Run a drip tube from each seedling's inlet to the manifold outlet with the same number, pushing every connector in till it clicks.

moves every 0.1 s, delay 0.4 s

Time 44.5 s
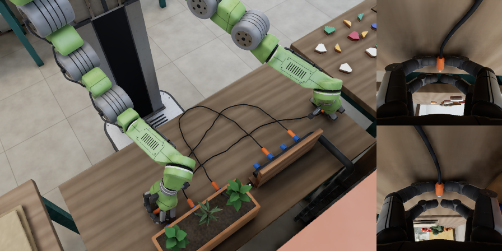C559 R457746315460588475554500416013t518487630i518516630m482509631r482491631e429689386 L623746412537589528440500580011t519515630i518488630m482491631r482509630e540663435

R499500501r500525478 L496495501500504500500m500526477r500475478
R499498502t500514491i500478486m500478485r500522484 L493490501500509500500t499480487i500529478r500474478
R498497503t500516490i500475484m500476482r500524482 L488480502500514499500t499482488i500527480m500524480r500476481
R497495503m500477483 L481471501500517499500t499480486i500529477m500527477r500474478
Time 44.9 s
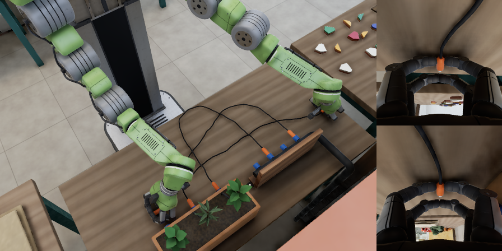C559 R457746314460588475554500416009t518489629i518514629m482506629r482495630e429689386 L623746412537589528440499580008t519514629i518489629m482495629r482505629e540663435

R498493503500495500500t500512492i500480488m500481487r500519486 L470469501500519500500
R499492503500489500500t500508495i500485492m500486492r500514491 L461471499500520500500
R499493502500482500500i500486492m500487492 L455479497500520500500i500530476
R500493501500476499500 L452486496501520500500
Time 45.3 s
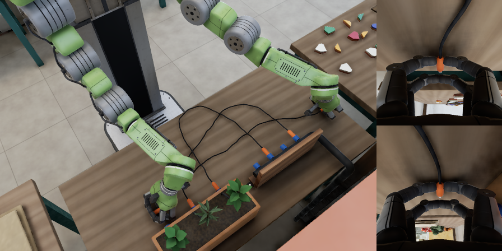C559 R457746315460588475554500416008t518490629i518514629m482505629r482495629e429689387 L621742412540589523450500587007t518513630i518489630m482495629r482505628e532673440

R501493501500474500500 L451491495501520500500
R501492501500474500500e493507508 L450494495500519500500e464509521
R502492501500473500500e485512515 L450496493500519501500
R502493501499473500500t500509494i500484491m500485490r500515490e484512514 L450497490500520501500
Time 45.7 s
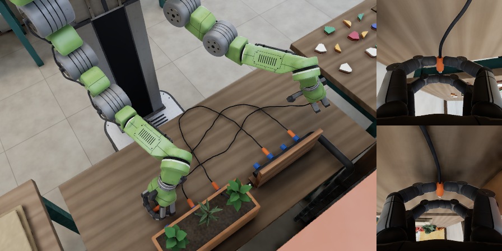C559 R457743316464588469566500425008t518490630i518514630m482505629r482495630e425692391 L606731410546588510478501597007t519512630i518489630m482495629r482505629e515683450

R502493501499473500500e486509511 L450498487500520500500
R503491499500473500500 L451497483500520500500
R504493498500474500500 L453499479501520501500
R505494496500474500500 L454500476500520501500
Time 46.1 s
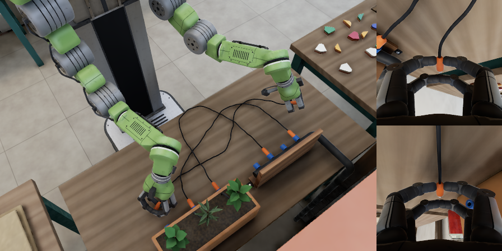C559 R458740316479588458590500457008t518490630i518514630m482505629r482495630e419696397 L585728407547588497507500600007t519512630i518489630m482495629r482505629e499689458

R505496496500473500500i500485492m500486491 L457500472500520501500
R506497495500473500500i500484491m500485490 L459501469500520501500e493499501
R506498495500474500500t500508495i500486492m500487491r500514491 L462503465500520500500e496498496
R506498495500475500500 L466505462499520500500e500499491
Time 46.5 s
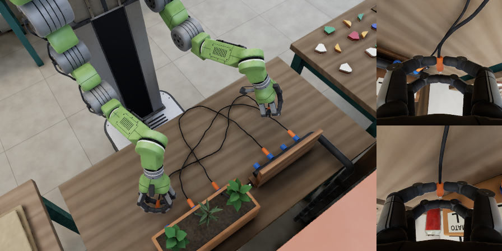C559 R461737315497588453600500495008t518490630i518514630m482505629r482495630e413699401 L564727398544588484536500593007t519512630i518489630m482495629r482505629e488691465

R505499495500479500500 L473508459499520501500
R504499495500484500500 L482511457499519501500
R503499495500491500500 L493511461499515500500
R502500496 L500510469499511500500
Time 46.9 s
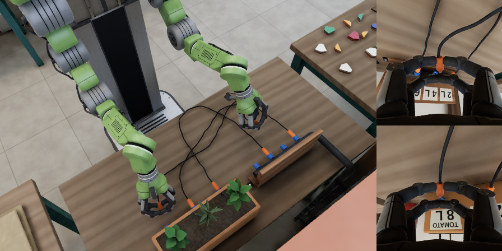C559 R464735313516588456594500534008t518490630i518514630m482505629r482495630e410700401 L547728384537589472561499579007t519512630i518489630m482495629r482505629e484691465

R501500498 L503507480499506501500
R501499499 L503504488
L502501495
hold
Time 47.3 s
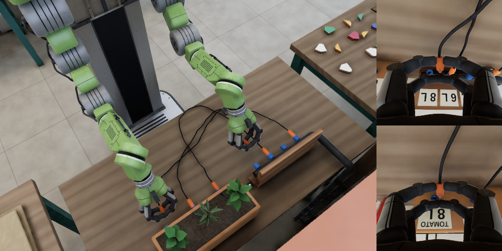C559 R466735311526588461583500555008t518490630i518514630m482505629r482495630e410700398 L539733366528589463580500560007t519512630i518489630m482495629r482505629e487691457

hold
hold
hold
hold
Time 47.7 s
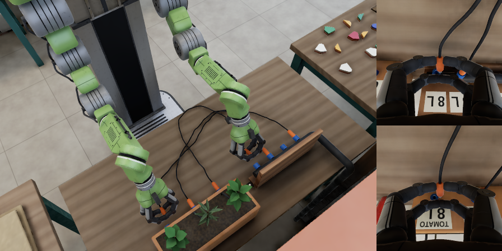C559 R467735310526588461583500556008t518490630i518514630m482505629r482495630e411699397 L540735359525589461583501556007t519512630i518489630m482495629r482505629e490690452

R498500499 L499500499500501499500
R496501497 L499502498500502499500
R495502495 L498503496
R495502495 L498503495500502500500
R497501495 L499503495
R499500496 L501502496
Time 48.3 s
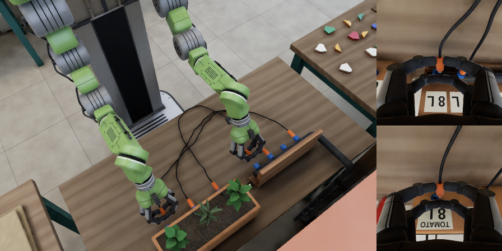C559 R466736309526588461583500555008t518490630i518514630m482505629r482495630e411699397 L540735359526588461584500555007t519512630i518489630m482495629r482505629e490690452

R501499496 L502500496
R502499496 L502500497
R502500496 L502500497
R502500497 L503500496
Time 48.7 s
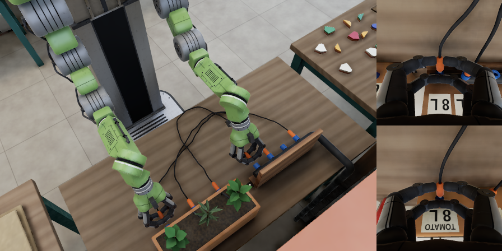C559 R465737307526588461583500555008t518490630i518514630m482505629r482495630e410699396 L540737356525588460585500553007t519512630i518489630m482495629r482505629e490690450

R502499496 L503499496
R503498496 L503497496
R503497496499500499500 L503496496499501499500
R504496494t501510494i499482489m500484489r500516488 L505494494
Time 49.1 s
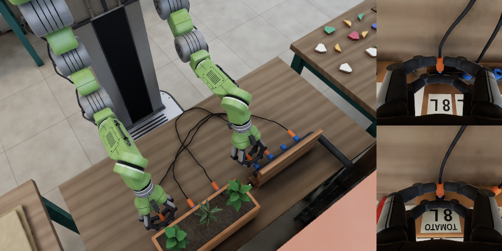C559 R466737305526588461583500555008t518490630i518514630m482505629r482495630e411699394 L541737354525588460585500553007t519512630i518489630m482495629r482505629e491690448

R505496491498500499500t501512492i499480487m500481486r500519486 L506494491498500499500t499482487i500530475
R507496489498500499500t500514491i499477484m500478484r500522483 L507495489
R507496488498501498500t499516490i499474482m500476481r500524480 L508493488498500498500
R508496487498501498500t499518487i500472480m500474478r500526477 L509492486497500498500t501480486i500530476
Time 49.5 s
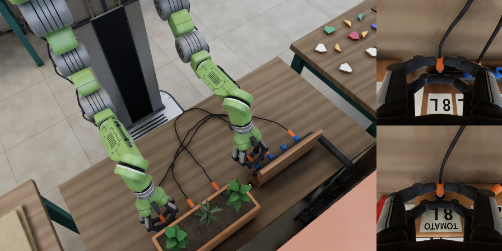C559 R467737304526588461583500556008t518490630i518514630m482505629r482495630e412698393 L542737353525588460585500552007t519512630i518489630m482495629r482505629e492689447

R507496488t500519486i500471479m500473477r500527476 L507494487
R507494490m500473476
R503496495 L504495494
R500497500 L501497499
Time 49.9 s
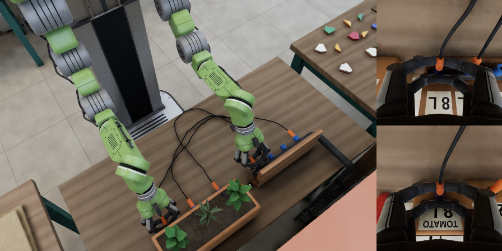C559 R468736302527587459583500555008t518490629i518514629m482505629r482495630e413697391 L543737352525588460585500553008t517513629i518489630m482495629r482505629e493689445

R500498500 L500498500
R500498500
hold
hold
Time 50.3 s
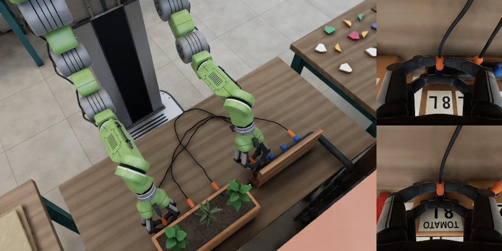C559 R468736302527587459583500555008t519490629i518514630m482505629r482495630e413698392 L543736351526587459585500553007t518512630i518489631m482495629r482505629e493689445

R500499500t500510494i500483491m500484490r500516490 L501499499t500490493i500518489m500515490r500485490
Rt500500499i500499500m500499500r500501500 L501499500t500500499i500501500m500501500r500499500
Rt500499500i500501500m500501500r500499500 Lt500501500i500500501m500499500r500501500
Rt500498500m500501500 L501500500t500502500i500499500m500499500
R500499501t500498500i500502500m500501499r500499499 L500500501t500502500i500499500m500499499r500501499
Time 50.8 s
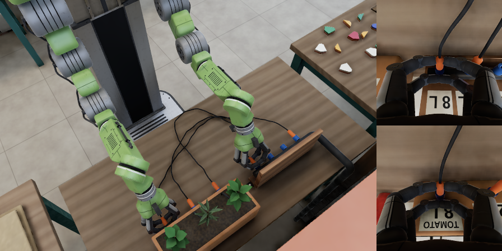C559 R468736302528587458583500555008t519490629i518514630m482505629r482495630e412698392 L543736351526587458585500553007t518512630i518489631m482495629r482505629e492690446

R499497502t500497500i500502500m500502499r500498499 L499498502t500503500i500498500m500498500r500502500
R496492506t500491500i500509500m500512500r500489500 L497492506t500508500i500492499m500489500r500511500
R492485512t500487500i500514500m500517500r500483500 L493485512t500512502i500485499m500483501r500517501
R487473523501500500500t500484502i500517505m500521501r500479501 L486473522501500500500t500515502i500482499m500479501r500521501
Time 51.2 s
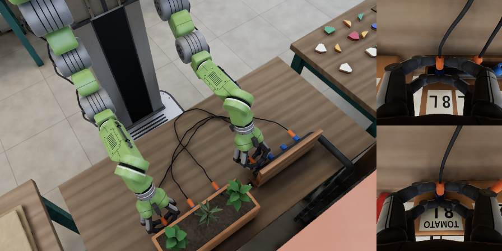C559 R468736302528587458583500555011t519488630i518516630m482507630r482493630e412698393 L543736352526587458585500553011t518514630i518487631m482493630r482507629e492690447

R482464530502500501500t500488502i500512504m500516500r500484500 L481464531503500501500t500511502i500488500m500484501r500516501
R479462533504500503500i500506502m500510501 L480461534505500503500t500505499m500490500
R480465532506500504500i500500497 L481465531506500503500
R486475523506500503500i500498496r500498500 L486475523505500503500t500500499
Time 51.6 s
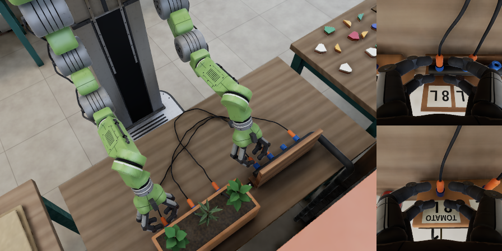C559 R466732305528587458583500555032t519477630i518525630m482519630r482482630e411699395 L541732355526587458585500553030t518524631i518477630m482482630r482519630e491690449

R492485514505500502500t500500499i500498498e500496498 L491485514504500503500e498489503
R496493507503499502500i500499499e501496497 L495493507e500493500
R499497502e501498498 Le500496499
Re501499499
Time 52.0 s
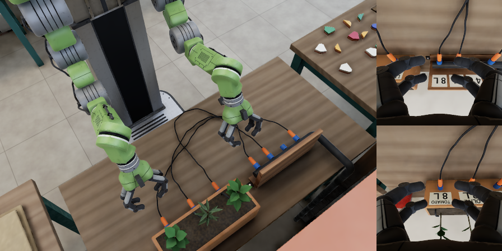C559 R457717318524590463584500555049t519468632i518533632m482531631r482469630e408697400 L532717368524590463585499553047t518531631i518469630m482469631r482531630e487687456

hold
L500499501
hold
hold
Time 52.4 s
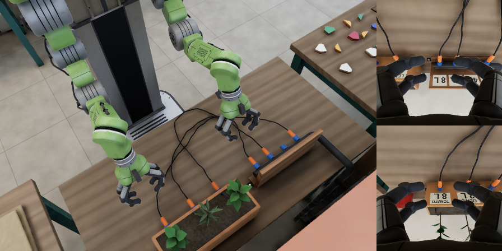C559 R455714321523591466583500556047t519468631i518532630m482531631r482469630e408696400 L531714371522591465585500553047t518532631i518469630m482469630r482531630e486684458

hold
hold
hold
hold
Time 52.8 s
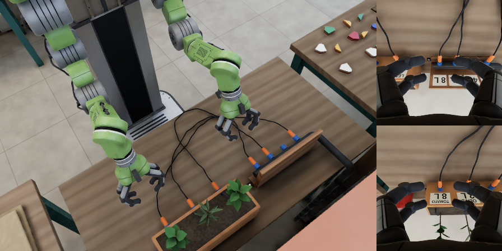C559 R455714321523591466583500556047t519468631i518531630m482531631r482469630e408695400 L531714371522591465585500553047t518532631i518469630m482469630r482531630e486684458

hold
hold
hold
hold
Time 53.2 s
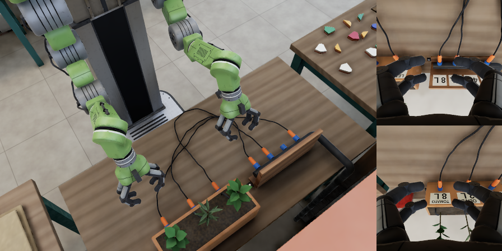C559 R455714321523591466583500556047t519468631i518531630m482531631r482469630e408695400 L531714371522591465585500553047t518532631i518469630m482469630r482531630e486684458

done
